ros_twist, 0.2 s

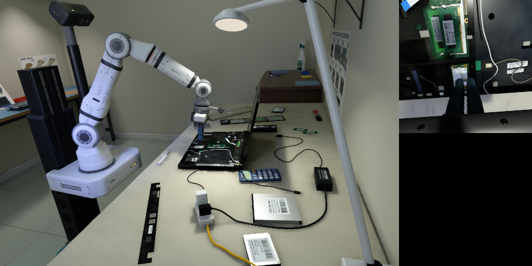R 496 213 68, -14 -3 -99, 18 -98 0, 4. Base. Camera 962 -798 505, -39 85 -35, 92 39 -9

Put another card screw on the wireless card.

twist: {linear: {x: 0.006, y: -0.004, z: 0.000}, angular: {x: 0.00, y: 0.00, z: 0.00}}
gripper: {position: 0.007}
cmd_vel: {linear: {x: 0.000, y: 0.000}, angular: {z: 0.00}}
